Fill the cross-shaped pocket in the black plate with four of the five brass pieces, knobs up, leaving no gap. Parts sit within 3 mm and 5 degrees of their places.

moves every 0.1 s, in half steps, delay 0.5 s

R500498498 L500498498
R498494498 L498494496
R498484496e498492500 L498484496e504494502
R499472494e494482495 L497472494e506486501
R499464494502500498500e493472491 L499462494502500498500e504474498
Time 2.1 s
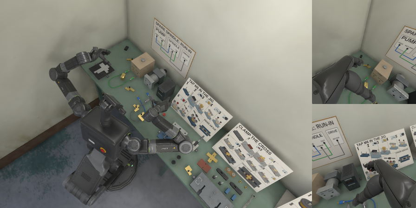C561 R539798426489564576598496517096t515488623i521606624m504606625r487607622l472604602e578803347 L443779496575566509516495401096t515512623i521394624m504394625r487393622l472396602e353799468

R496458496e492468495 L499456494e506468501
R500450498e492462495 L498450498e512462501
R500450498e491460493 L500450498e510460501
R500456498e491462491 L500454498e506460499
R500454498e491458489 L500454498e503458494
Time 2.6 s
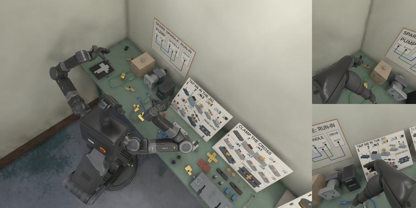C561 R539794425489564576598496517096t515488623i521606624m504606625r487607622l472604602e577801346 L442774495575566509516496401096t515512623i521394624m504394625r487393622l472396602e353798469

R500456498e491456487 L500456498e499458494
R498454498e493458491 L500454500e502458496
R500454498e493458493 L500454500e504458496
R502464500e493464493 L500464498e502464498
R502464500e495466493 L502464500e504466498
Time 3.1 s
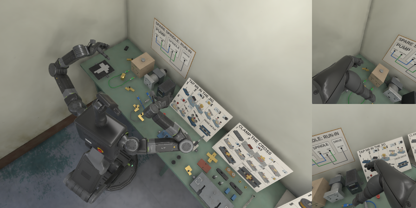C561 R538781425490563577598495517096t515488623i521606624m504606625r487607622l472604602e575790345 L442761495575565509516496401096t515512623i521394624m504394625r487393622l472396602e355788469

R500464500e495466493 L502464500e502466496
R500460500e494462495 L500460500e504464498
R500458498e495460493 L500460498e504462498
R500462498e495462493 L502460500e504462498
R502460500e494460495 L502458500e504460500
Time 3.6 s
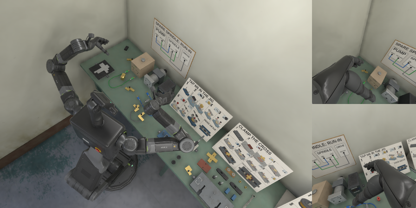C561 R538770425490563577598495517096t515488623i521606624m504606625r487607622l472604602e573779342 L442750495575565509516496401096t515512623i521394624m504394625r487393622l472396602e356777467

R502454500e494456497 L502454500500500502500e506458501
R502456500500500502500e496458496 L500456500e506460501
R502460500e496462498 L500460500e506466501
R500466500e498468500 L502466500e506472503
R500466498e498466500 L502466500e506472503
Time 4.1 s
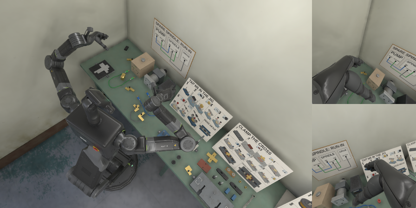C561 R538759425490563577598495517096t515488623i521606624m504606625r487607622l472604602e572769340 L442739495575565509516496401096t515512623i521394624m504394625r487393622l472396602e357767467

R500468498e498466496 L500468498e502470500
R500474498e498472498 L500474498e506480503
R500486498e500486500 L500484500
Le508502505
hold
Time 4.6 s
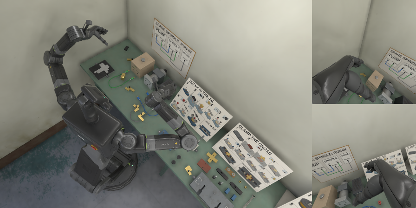C561 R538748426489563577598496517096t515488623i521606624m504606625r487607622l472604602e571758340 L442729496575566509516496401096t515512623i521394624m504394625r487393622l472396602e359757467

R500496498
L500496496
R500496498
B500502497
B502510485
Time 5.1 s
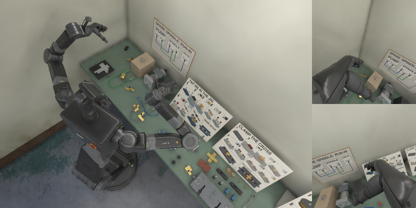C561 R539745426489563577598496517096t515488623i521606624m504606625r487607622l472604602e571753339 L442725496575566509516496401096t515512623i521394624m504394625r487393622l472396602e360753467

B504523467
B506534451
B507539443
B508540443
B507535449
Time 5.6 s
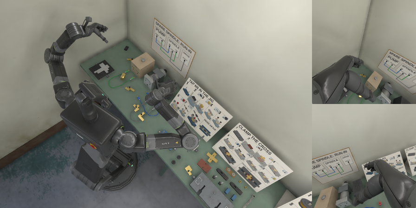C561 R539744425490563577599496516096t515488623i521606624m504606625r487607622l472604602e570753339 L443724496575566509515496401096t515512623i521394624m504394625r487393622l472396602e361753468

B505525462
B502513480
hold
R503498488500500500500 L503492488500500500500
L496496496
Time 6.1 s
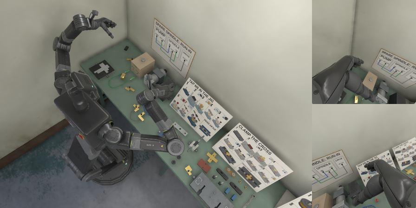C561 R534744420505563577600496497096t515488623i521606624m504606625r487607622l472604602e552753330 L454725508575566494496496400096t515512623i521394624m504394625r487393622l472396602e368753493

hold
hold
hold
hold
hold
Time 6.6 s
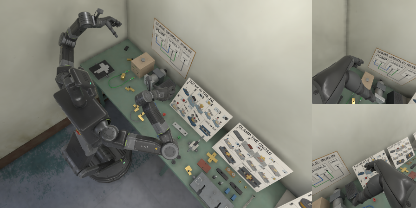C561 R536744417509563577600496492096t515488623i521606624m504606625r487607622l472604602e544753325 L461724509574566490490496401096t515512623i521394624m504394625r487393622l472396602e374752503

hold
Lm500503500
Li498500500m500520498r500513502l500503502
Li496500500m500547483r501546492l502524507
Li495500500m502556459r502562468l506556494
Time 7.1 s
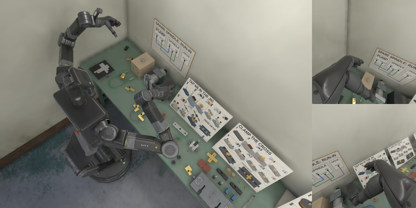C561 R535744418509564576600496492096t515488623i521606624m504606625r487607622l472604602e544753326 L459724510575566490491495401096t515512623i521394624m504394625r487393622l472396602e373753503

Lm502541454r502551450l507562465
Li498500500m502517466r501521456l504540454
Lr501505477l502511463
Ll501500487
Lt500499500i499501500r501500495l501499494
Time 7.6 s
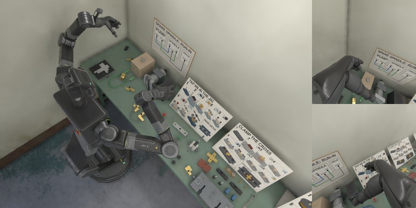C561 R535744418509564577600496492096t515488623i521606624m504606625r487607622l472604602e544753326 L459724510575566490491495401086t515512623i518395624m504428617r488424620l473410608e373753503

L503504494500510500500t500494501i499507501r500500496
L509510487502524502500t500488501i500511501l500499498
L518528476502540504500t500485501i500514501
L530546463502552504500t500487500i500513500
L537562451502556504500t500487500i500513500
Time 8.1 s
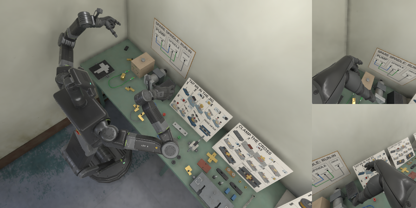C561 R535744418509564577600496492096t515488623i521606624m504606625r487607622l472604602e544753326 L459724510575566490491495401072t515512623i516395624m506457575r490460570l479462562e373753503

L542570446504556502500t500486500i500512500
L544578440504558502500t500486500i500513500
L546580438504558502500t500489500i500512500
L549584436504556502500t500491500i500512500
L549588434504556502500t500492500i500507500
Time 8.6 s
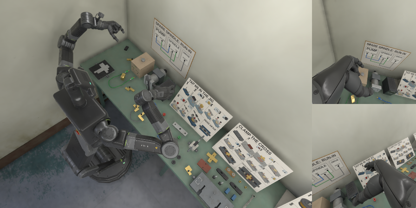C561 R535744418509564577600496492096t515488623i521606624m504606625r487607622l472604602e544753326 L464733503565568467459496409046t515495624i515412625m506457575r490460567l479461560e371758503

L549590432506556501500t500492500i500505500
L551592431506558501500t500497500i500503500
L551594429506556501500i500501500
L551596427504556500500t500494498i500508498m500500499r500500499l500500499
L551596427504556498500t500498500i500501500l500499500
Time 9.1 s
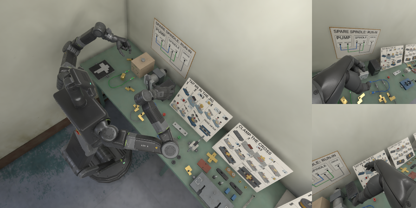C561 R535744418509564577600496492096t515488623i521606624m504606625r487607622l472604602e544753326 L475753487541571443421497439021t515479624i515429625m506457575r490460567l479461560e376771502

L549594427506554497500t500495499i500505499l500500499
L550596425506554497500t500503501i500497501l501500500
L549596427506554497500t500501501m500500501
L548596426504554496500l500500501
L548598426504552496500
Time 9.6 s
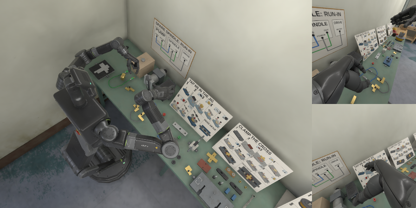C561 R535744418509564577600496492096t515488623i521606624m504606625r487607622l472604602e544753326 L488779468506574433401498489012t515472624i515435625m506457574r490460566l479461559e395785499

L547596428504552496500
L545596428505552494500
L541588436505546494500
L534576445505540494500e584478428
L524560458502526496500e562474446
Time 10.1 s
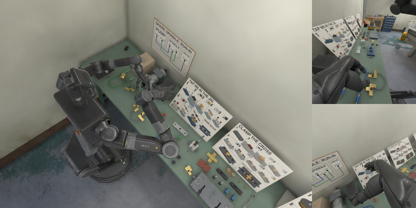C561 R536744418509564577600496492096t515488623i521606624m504606625r487607622l472604602e544753326 L503809446471577443411499545010t515471625i516435625m506457574r490460566l479461559e419795487

L515544473e537482470
L507528487500502498500e518490484
L503516494e511494489
L500508498e505496494
hold
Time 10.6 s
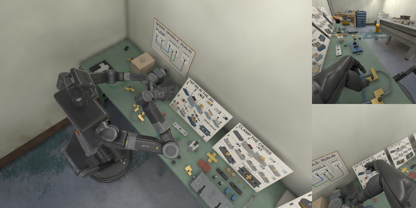C561 R536744417509564577600496492096t515488623i521606624m504606625r487607622l472604602e544752326 L514834429452580463438500579010t515471625i516435625m506457575r490460566l478461560e445795467

hold
hold
hold
hold
hold
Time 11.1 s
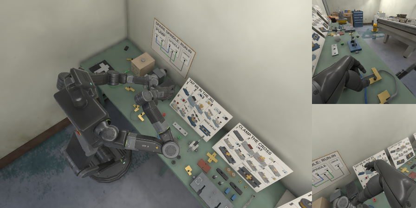C561 R535744418509564577600496492096t515488623i521606624m504606625r487607622l472604602e544752327 L516840426452580464440500580010t515471625i516435625m506457575r490460566l478461560e450792462

hold
hold
L496496500
hold
L496496500
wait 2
L477514488e480512518
L458530476502500500500e463526528
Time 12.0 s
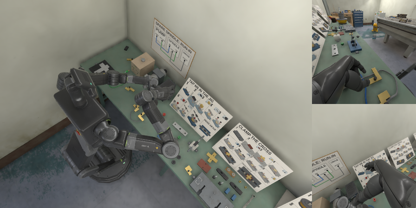C561 R536744418509564577600496492096t515488623i521606624m504606625r487607622l472604602e544752327 L516840426452580464440500580010t515471625i516435625m506457575r490460566l478461560e450792462

L456534476e464530521
L468530481
L481526488
L490516495
hold
L498500500
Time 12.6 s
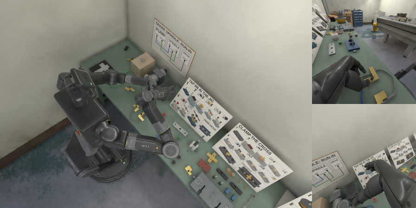C561 R536744417509564577600496492096t515488623i521606624m504606625r487607622l472604602e544753327 L511843424452580465440499580010t515471625i516435625m506457575r490460566l478461560e446795466

L498498500
hold
Lt500495500i500503500
Lt500493500i500505500
hold
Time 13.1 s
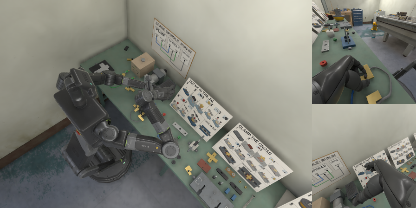C561 R536744418509564577600496492096t515488623i521606624m504606625r487607622l472604602e544753326 L507849421452580465440499580010t515471625i516435625m506457575r490460566l478461560e442799467

Lt500494500i500505500
Lt500499499i501505500
Li501505500
Lt500494498i501504498m500500499
Lt501487496i501509496m500500497r500499498l501500498
Lt502481494i502514494r500500497
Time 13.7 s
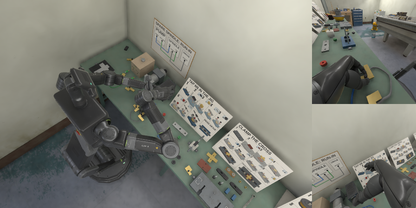C561 R536744418509564577600496492096t515488623i521606624m504606625r487607622l472604602e544753327 L507849421452580465440499580003t515466625i516439626m506457575r490460566l478461560e442799466

Lm500500497l501499497
Lm500500497r500500497l501500497
Li503515495m500500497r500500497
L498496500m500500497l500500498
L496488500m500500497r500500497l500500498
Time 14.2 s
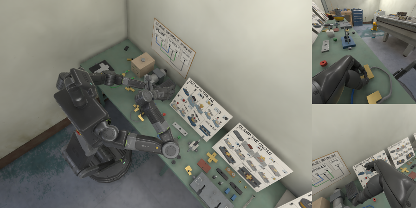C561 R536744418509564577600496492096t515488623i521606624m504606625r487607622l472604602e544753327 L507849421452580465440499580000t515464624i516441625m506457574r490460565l478461559e442799466

L496478500
L498464502t502485495i501516494m500500497r500499497l500499498
L498452502
L498454500m500500497r500499498l500499498
L498464500
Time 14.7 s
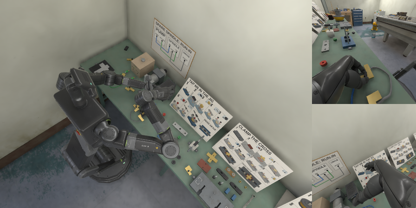C561 R536744418509564577600496492096t515488623i521606624m504606625r487607622l472604602e544753327 L507849421452580465440499580000t515462624i517441626m506457569r490460561l479461555e442799466

L498480500
Lt503485495m500499498r500499499l500499499
L496496500
hold
L496496504500498500500r499498499
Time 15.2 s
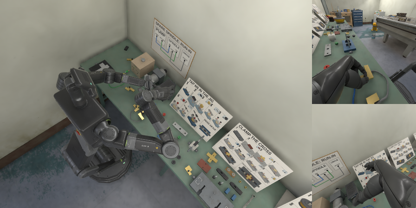C561 R536744418509564577600496492096t515488623i521606624m504606625r487607622l472604602e544753327 L507840421452580465440499580000t515462624i516441626m506456565r490459558l478459553e441796470

L484486517498490500500
L471476531498480500500e449500549
L457476546498466500500
L450480555498452500500
L446484559498446500500
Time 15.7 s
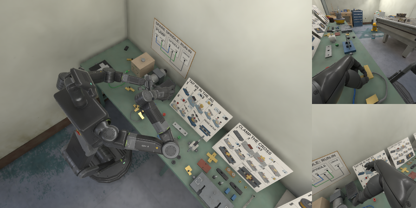C561 R536744418509564577600496492096t515488623i521606624m504606625r487607622l472604602e544753326 L507838421452580465440499580000t515462624i516441626m506455563r490458556l478458551e441796470

L444484559498444500500
L442488559498444500500
L444490559496446500500
L442492559496446500500
L442492559498446500500e382468516
